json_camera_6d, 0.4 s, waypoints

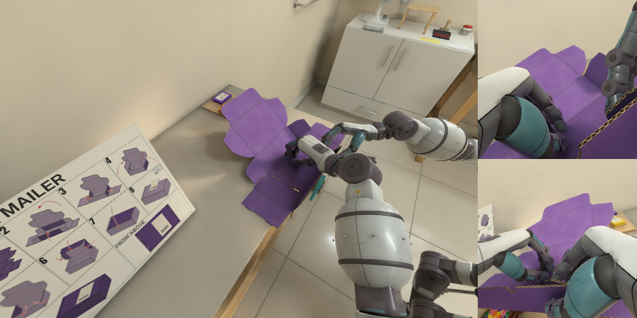R 323 -17 799, -63 78 1, -76 -61 23, 19, tips 21 38 154, 30 77 155, 6 77 155. L 200 -1 804, -29 32 90, 52 84 -13, 3, tips 22 -47 153, 30 -70 155, 6 -71 154. Base. Camera 1416, 2 -68 -74
{"right": {"position": [0.323, -0.017, 0.799], "rotation": [-0.184, -0.135, -0.974, -0.756, -0.613, 0.228], "gripper": 0.019, "thumb": [0.021, 0.038, 0.154], "index": [0.030, 0.077, 0.155], "middle": [0.006, 0.077, 0.155]}, "left": {"position": [0.200, -0.001, 0.804], "rotation": [0.803, -0.435, 0.408, 0.523, 0.842, -0.132], "gripper": 0.003, "thumb": [0.022, -0.047, 0.153], "index": [0.030, -0.070, 0.155], "middle": [0.006, -0.071, 0.154]}, "base": [0.000, 0.000, 0.000]}

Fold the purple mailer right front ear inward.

{"right": {"position": [0.324, -0.018, 0.801], "rotation": [-0.184, -0.135, -0.974, -0.756, -0.614, 0.228], "gripper": 0.003, "thumb": [0.021, 0.041, 0.153], "index": [0.030, 0.077, 0.155], "middle": [0.006, 0.077, 0.155]}, "left": {"position": [0.199, 0.007, 0.810], "rotation": [0.803, -0.432, 0.411, 0.524, 0.840, -0.139], "gripper": 0.020, "thumb": [0.018, -0.030, 0.156], "index": [0.030, -0.070, 0.155], "middle": [0.006, -0.070, 0.153]}, "base": [0.000, 0.000, 0.000]}
